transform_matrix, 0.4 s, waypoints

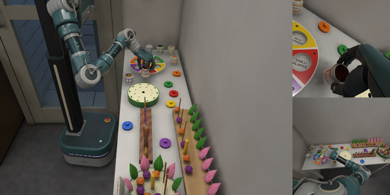R 450 -69 88, 0 -1 -100, 100 -5 1, 42, tips 15 17 124, 24 74 125, 6 74 125, -10 42 56, -22 42 51. Base. Camera 560 -1229 841, -7 76 -64, 99 10 2
matrix: 0.051 0.999 0.005 0.450 0.999 -0.051 -0.010 -0.069 -0.010 0.005 -1.000 0.088; gripper: 0.042; thumb: 0.015 0.017 0.124; index: 0.024 0.074 0.125; middle: 0.006 0.074 0.125; ring: -0.010 0.042 0.056; little: -0.022 0.042 0.051
base: 0.000 0.000 0.000

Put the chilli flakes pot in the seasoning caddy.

matrix: 0.050 0.999 -0.006 0.454 0.999 -0.050 -0.006 -0.004 -0.007 -0.006 -1.000 0.099; gripper: 0.027; thumb: 0.016 0.035 0.121; index: 0.023 0.065 0.123; middle: 0.006 0.066 0.123; ring: -0.010 0.043 0.056; little: -0.021 0.041 0.052
base: 0.000 -0.001 -0.001
